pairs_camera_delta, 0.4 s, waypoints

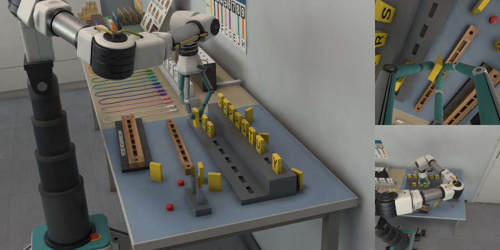R 22 -30 1680, 9 90 42, -97 17 -16, 7, tips 0 -14 199, 6 6 197, -4 6 198. Base. Camera 813, -6 -91 -42

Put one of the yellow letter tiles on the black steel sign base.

position x=-98 y=-18 z=+90 rotation rx=+0.5 ry=+1.0 rz=+0.2 grip=-7 thumb thumb_x=+0 thumb_y=+12 thumb_z=-4 index index_x=-8 index_y=-8 index_z=-4 middle middle_x=+9 middle_y=-10 middle_z=-5 | base forward=+0 left=+0 turn_left=+0.0
